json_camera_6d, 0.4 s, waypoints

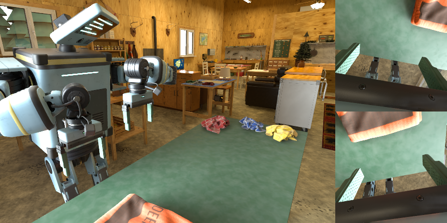R -252 157 610, 2 96 29, -61 24 -76, 110. L -109 43 771, 1 96 29, -61 23 -75, 110. Base. Camera 1374, -2 -96 -29
{"right": {"position": [-0.252, 0.157, 0.610], "rotation": [0.795, 0.160, -0.585, -0.606, 0.239, -0.759], "gripper": 0.110}, "left": {"position": [-0.109, 0.043, 0.771], "rotation": [0.789, 0.168, -0.591, -0.614, 0.231, -0.755], "gripper": 0.110}, "base": [0.000, 0.000, 0.000]}

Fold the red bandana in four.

{"right": {"position": [-0.251, 0.157, 0.611], "rotation": [0.791, 0.162, -0.590, -0.612, 0.240, -0.754], "gripper": 0.110}, "left": {"position": [-0.109, 0.043, 0.772], "rotation": [0.790, 0.169, -0.590, -0.614, 0.240, -0.752], "gripper": 0.110}, "base": [-0.005, 0.058, 0.000]}
